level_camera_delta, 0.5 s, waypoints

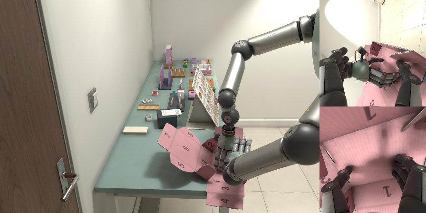R 261 794 1160, -6 100 2, -42 -1 -91, 98, tips 0 -60 144, 23 61 145, 0 56 147, -23 56 147. L 311 702 1061, 37 27 89, -10 96 -25, 118, tips 0 69 145, 23 -67 147, 0 -67 147, -23 -67 147. Base. Camera 814, -2 40 92, 100 5 0

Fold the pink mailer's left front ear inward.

R501508502501500500499t500503501i500496501m500501500r500501500 L516507506499503500499t500499500i500500501m500500500r500500500 B500500500
